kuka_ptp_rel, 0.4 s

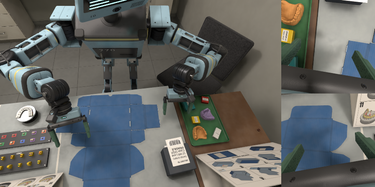R joints 125 39 -84 101 63 -69 49, 654 -147 970, 64 18 -75, 28 -96 1, 110. L joints 106 64 -62 121 70 -91 54, 523 310 922, 42 1 -91, 1 -100 0, 110. Torso joints 333. Base. Camera 848 93 1607, -54 6 -84, 5 100 4

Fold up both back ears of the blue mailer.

R: PTP_REL {A1 2.08, A2 0.78, A3 -3.48, A4 0.27, A5 6.89, A6 -8.37, A7 9.23}
L: PTP_REL {A1 0.56, A2 0.06, A3 0.39, A4 0.23, A5 0.35, A6 -0.39, A7 0.07}
SET_torso({t1 -4.4})
